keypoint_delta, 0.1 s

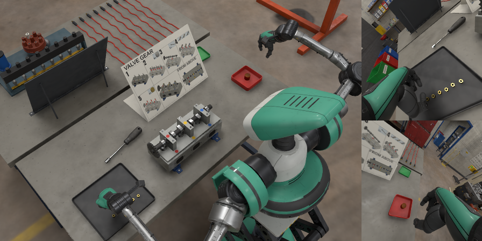R 363 1154 1270, 0 100 0, -43 0 90, 23, tips 15 21 125, 15 73 125, 6 44 74, -10 40 66, -21 39 59. L -282 1332 605, 1 100 0, 72 -1 -69, 8, tips 18 -30 106, 18 -62 107, 6 -44 73, -10 -40 65, -21 -39 59. Base. Camera 1404, -1 80 61, 100 2 0

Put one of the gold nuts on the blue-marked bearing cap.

R500500500498500505502500497t500500500i500500500m500500500r500500500l501500500 L487527483503501498496501504t500500500i500498500m500500501r500500501l500500501 B500500500
